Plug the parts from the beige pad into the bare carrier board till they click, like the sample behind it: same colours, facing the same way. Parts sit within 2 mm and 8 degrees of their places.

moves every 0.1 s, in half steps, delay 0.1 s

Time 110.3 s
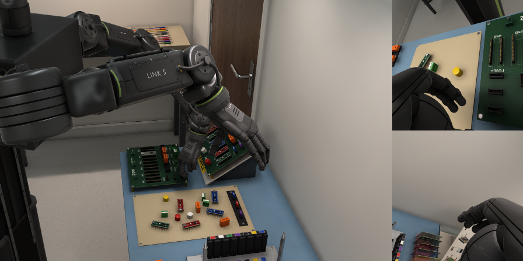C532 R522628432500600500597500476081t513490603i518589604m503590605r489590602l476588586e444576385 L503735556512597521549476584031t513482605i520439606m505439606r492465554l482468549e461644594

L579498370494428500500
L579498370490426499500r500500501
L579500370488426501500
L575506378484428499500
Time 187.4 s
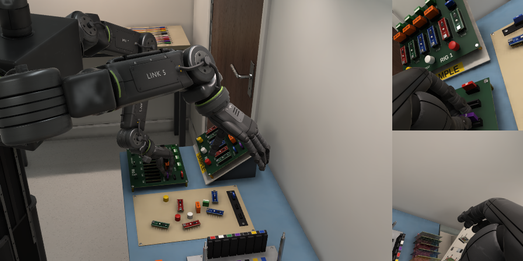C532 R522628432500600500597500476081t513490603i518589604m503590605r489590602l476588586e444576385 L481742565514599498418511444000t513467605i521455606m506454606r491465549l482465545e457642598

hold
hold
hold
Lt501495499i499503499m499504499
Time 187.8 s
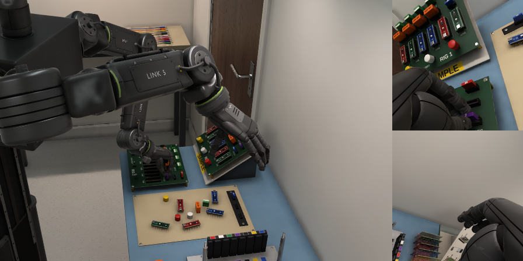C532 R522628432500600500597500476081t513490603i518589604m503590605r489590602l476588586e444576385 L481743566514599498418511444000t513467605i521455606m506454606r491465549l482465545e457642597

Lt500498500i500501500m500501500
Lt500501500i500499500m500499500
Lt500501500i500499500m500498500
Lt500502500i500498500m500497500
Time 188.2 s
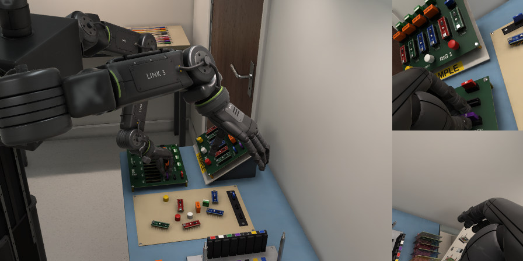C532 R522628432500600500597500476081t513490603i518589604m503590605r489590602l476588586e444576385 L481743566514599498418511444001t513468605i521454606m506454606r491465549l482465545e457642597

Lt500503500i500497500m500497500
Lt500506499i499493499m500494499r500500501l500500501
Li499493499m500494499r500500502
Lm500496500r500500503l500502504
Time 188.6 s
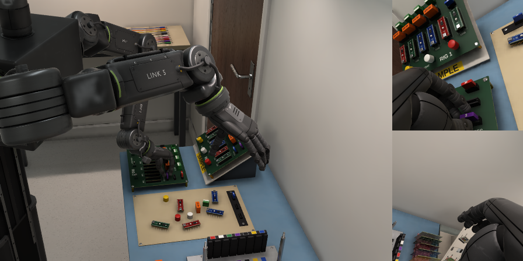C532 R522628432500600500597500476081t513490603i518589604m503590605r489590602l476588586e444576385 L481743566514599498418511444010t513472605i521450606m506449605r491465550l482465545e457642597

hold
hold
L500498498500506502500r500500502
L500498498500514504500l501500501
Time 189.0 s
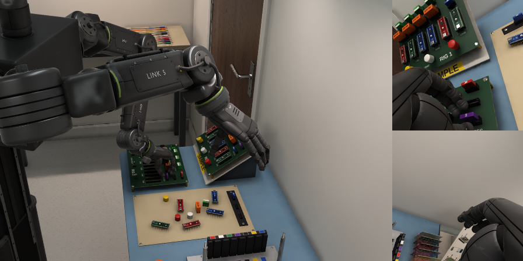C532 R522628432500600500597500476081t513490603i518589604m503590605r489590602l476588586e444576385 L481743565514599498418511444016t513474604i520446605m506446606r491465552l482467548e457642597

L500498496502528508500l501500501
L502498494503538512500r500500501
L502496494505546516500l500500501
L502496492507548516500i500501500r500501501
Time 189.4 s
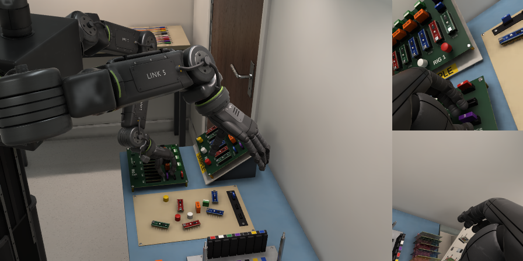C532 R522628432500600500597500476081t513490603i518589604m503590605r489590602l476588586e444576385 L481743565509600497410507457016t513475604i520446605m506446606r491465554l482467549e457639599

L502496494507542514500
L500498494505532510500
hold
hold
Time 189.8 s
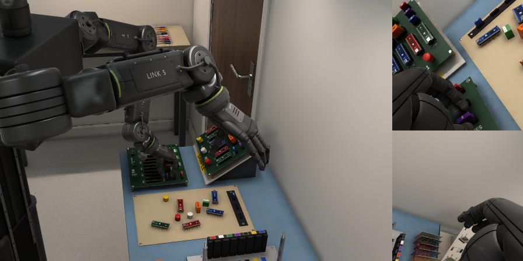C532 R522628432500600500597500476081t513490603i518589604m503590605r489590602l476588586e444576385 L481743564501600500403501477015t513475604i520447605m506446606r492466555l482467550e456637600

L498498500500504500500
hold
hold
hold
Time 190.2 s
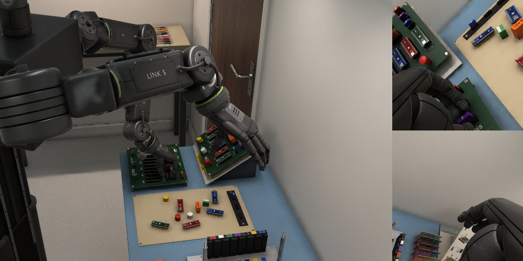C532 R522628432500600500597500476081t513490603i518589604m503590605r489590602l476588586e444576385 L481742564500600500402500481015t513475604i520447605m506446606r492466555l482467550e456636601

L498500498t499497501i500505500m500506500
hold
Lt500496500i500505500m500506499
L498498498t500494500i500506500m499506500
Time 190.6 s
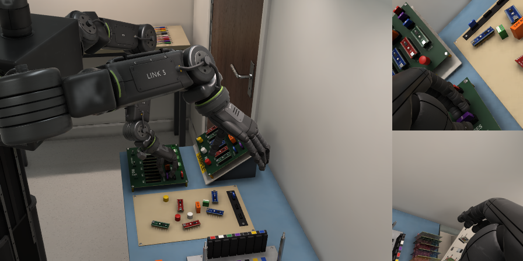C532 R522628432500600500597500476081t513490603i518589604m503590605r489590602l476588586e444576385 L481743564500600500402500481009t512472605i520451605m506451606r491466555l482467550e456636601

Lt500494500i500505500m500506500
Lt500495500i500506500m500505500
Lt500496498i499503499m500502498
Lt501488495i498506497m499505496r500500499l501500498
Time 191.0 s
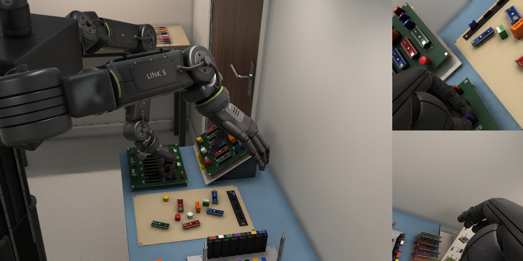C532 R522628432500600500597500476081t513490603i518589604m503590605r489590602l476588586e444576385 L481742564500600500402500481002t512470605i521455607m506455606r492466555l482467550e456636601

Lt501494498i499503498m499502498l500500499
L498500500t500500501i501498500m500500501r500500501l500500501
L498498502t500501501i501496501m501499502r500500501l500500501
Lt500501500i501495500m501498501l500500501
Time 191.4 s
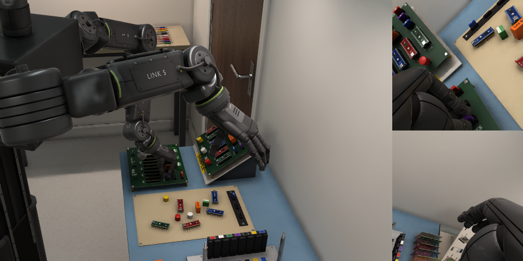C532 R522628432500600500597500476081t513490603i518589604m503590605r489590602l476588586e444576385 L481742564500600500402500481003t512471606i520456606m506455606r492466555l482467550e456636601

Lt501502499i501492501m500497500
Lt500503500i500494500m500496500
Lt500504499i500491499m500494499
Lt500501499i500494499m500496499
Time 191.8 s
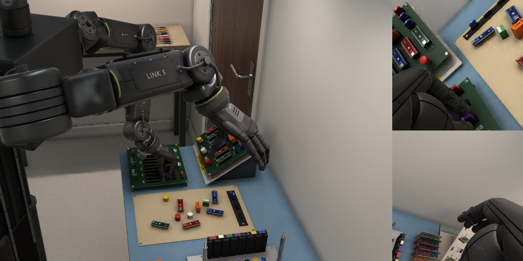C532 R522628432500600500597500476081t513490603i518589604m503590605r489590602l476588586e444576385 L481742564500600500402500481010t512474605i520452607m506450606r492466555l482467550e456636601

Lt500499499i500496498m499498499
Lt500494500i500507500m499505500
L498500500500502500500i500506500
Lt500495500i500507499m500505500
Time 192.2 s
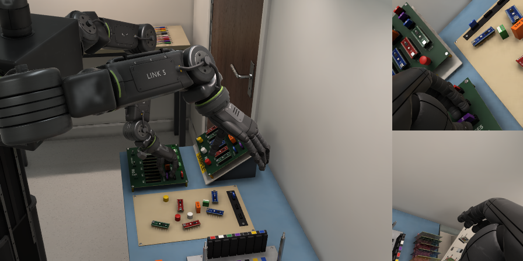C532 R522628432500600500597500476081t513490603i518589604m503590605r489590602l476588586e444576385 L482742564500600500402500481006t512470605i521452607m505452606r492466555l482467550e456636601

Lt500494499i499506498m500506499
Lt501495498i500506498m500502499
Lt502487496i499507498m500504498r500500499l501500498
Lt503480492i497510496m500506496r500500497
